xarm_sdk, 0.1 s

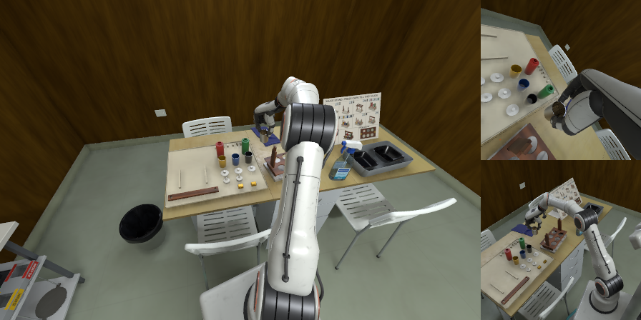R 713 -322 224, 1 -9 -100, 95 31 -2, 23, tips 21 36 177, 22 97 178, 9 64 89, -14 61 79, -31 59 72. Base. Head -24 43. Camera 17 121 794, 66 -29 -69, -40 -91 0
arm.set_servo_cartesian([713.5, -322.3, 223.8, -178.6, 5.2, 108.4])
arm.set_gripper_position(144)
arm.move_thumb(21.3, 36.1, 176.6)
arm.move_index(21.7, 96.7, 178.2)
arm.move_middle(9.1, 64.2, 89.0)
arm.move_ring(-14.0, 61.0, 79.2)
arm.move_little(-31.1, 59.2, 71.7)
base.move(0.0, 0.0, 0.0)
head.move(-23.9, 43.5)

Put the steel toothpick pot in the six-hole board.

arm.set_servo_cartesian([691.7, -363.6, 199.0, -178.6, 6.6, 108.0])
arm.set_gripper_position(48)
arm.move_thumb(22.4, 54.9, 172.4)
arm.move_index(23.6, 78.1, 173.8)
arm.move_middle(9.1, 64.2, 88.9)
arm.move_ring(-14.2, 61.5, 78.9)
arm.move_little(-30.5, 59.2, 71.7)
base.move(0.0, -0.2, 0.0)
head.move(-24.0, 43.5)
